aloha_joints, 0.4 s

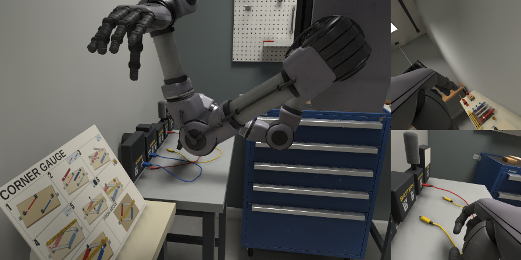R joints 13 -6 99 134 94 -82, 535 -262 61, 41 -7 -91, -18 -98 -1, 11, tips 15 28 108, 23 65 109, 5 44 74, -11 40 66, -27 37 60. L joints 48 -5 117 -81 -107 19, 408 405 497, 12 51 -85, -6 -85 -52, 96, tips 15 12 123, 26 -105 124, 5 -106 125, -16 -106 122, -40 -102 103. Torso joints 527. Base. Camera 100 927 571, 29 -90 -32, -95 -30 0
[0.835, -0.080, 2.050, -1.412, -1.861, 0.338, 1.00, 0.015, 0.012, 0.123, 0.026, -0.105, 0.124, 0.005, -0.106, 0.125, -0.016, -0.106, 0.122, -0.040, -0.102, 0.103, 0.227, -0.099, 1.730, 2.342, 1.634, -1.424, 0.11, 0.015, 0.028, 0.108, 0.023, 0.065, 0.109, 0.005, 0.044, 0.074, -0.011, 0.040, 0.066, -0.027, 0.037, 0.060, 0.527, 0.000, 0.000, 0.000]

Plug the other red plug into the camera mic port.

[0.834, -0.090, 2.049, -1.420, -1.858, 0.340, 1.00, 0.015, 0.012, 0.123, 0.026, -0.105, 0.124, 0.005, -0.106, 0.125, -0.016, -0.106, 0.122, -0.040, -0.102, 0.103, 0.229, -0.089, 1.728, 2.349, 1.635, -1.424, 0.12, 0.015, 0.028, 0.108, 0.022, 0.065, 0.109, 0.005, 0.043, 0.075, -0.012, 0.040, 0.066, -0.027, 0.038, 0.059, 0.527, -0.027, 0.034, 0.117]
